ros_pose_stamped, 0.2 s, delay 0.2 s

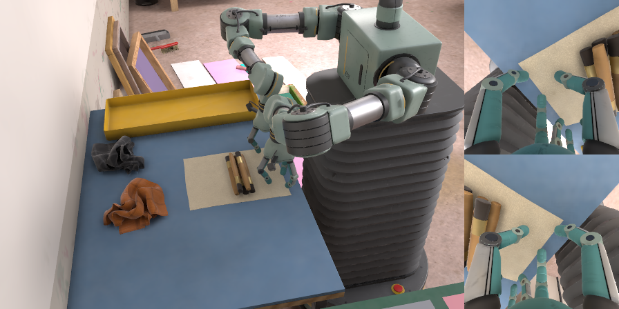R 356 -20 31, 0 0 -100, -100 0 0, 48, tips 0 -32 147, 28 16 146, -28 16 147. L 356 133 32, 0 0 -100, 100 0 0, 48, tips 0 32 146, 28 -16 146, -28 -16 146. Base. Camera 619 1151 961, -10 -78 -62, -98 16 -5
right_pose: {position: {x: 0.3558, y: -0.0203, z: 0.0310}, orientation: {x: -0.707, y: 0.707, z: -0.002, w: 0.000}}
right_gripper: {position: 0.0485}
right_thumb: {thumb_x: 0.0000, thumb_y: -0.0320, thumb_z: 0.1468}
right_index: {index_x: 0.0281, index_y: 0.0164, index_z: 0.1464}
right_middle: {middle_x: -0.0279, middle_y: 0.0161, middle_z: 0.1467}
left_pose: {position: {x: 0.3562, y: 0.1328, z: 0.0320}, orientation: {x: -0.707, y: -0.708, z: -0.001, w: 0.000}}
left_gripper: {position: 0.0482}
left_thumb: {thumb_x: 0.0000, thumb_y: 0.0324, thumb_z: 0.1464}
left_index: {index_x: 0.0278, index_y: -0.0160, index_z: 0.1464}
left_middle: {middle_x: -0.0276, middle_y: -0.0158, middle_z: 0.1461}
base: {forward: 0.0000, left: 0.0000, turn_left: 0.000}

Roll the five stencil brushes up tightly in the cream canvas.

right_pose: {position: {x: 0.3570, y: -0.0196, z: 0.0198}, orientation: {x: -0.707, y: 0.707, z: 0.002, w: 0.001}}
right_thumb: {thumb_x: 0.0000, thumb_y: -0.0321, thumb_z: 0.1468}
right_index: {index_x: 0.0282, index_y: 0.0163, index_z: 0.1464}
right_middle: {middle_x: -0.0275, middle_y: 0.0165, middle_z: 0.1466}
left_pose: {position: {x: 0.3565, y: 0.1321, z: 0.0192}, orientation: {x: -0.707, y: -0.708, z: -0.001, w: 0.000}}
left_gripper: {position: 0.0486}
left_thumb: {thumb_x: 0.0000, thumb_y: 0.0323, thumb_z: 0.1464}
left_index: {index_x: 0.0280, index_y: -0.0161, index_z: 0.1463}
left_middle: {middle_x: -0.0278, middle_y: -0.0161, middle_z: 0.1462}
base: {forward: 0.0001, left: 0.0000, turn_left: 0.000}
